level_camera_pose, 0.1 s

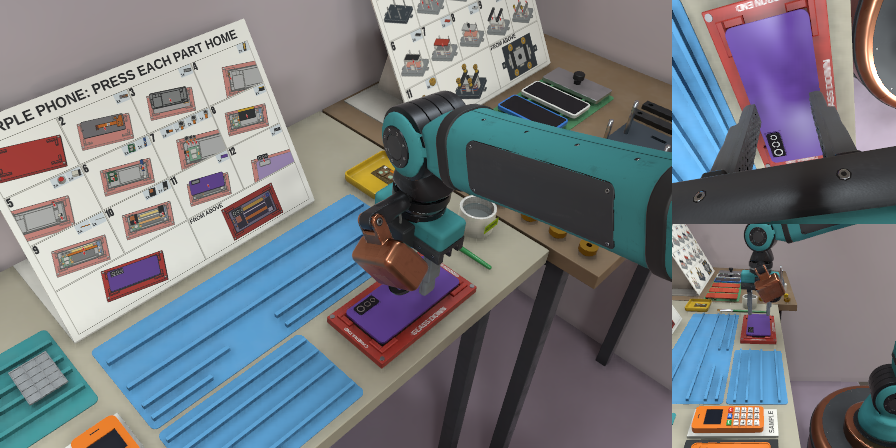R 103 651 608, 0 100 0, 68 0 -73, 44. Camera 702, 0 68 73, 100 0 0
R526663402500600500568500427044

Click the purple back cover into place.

R526647402500600500568500427084
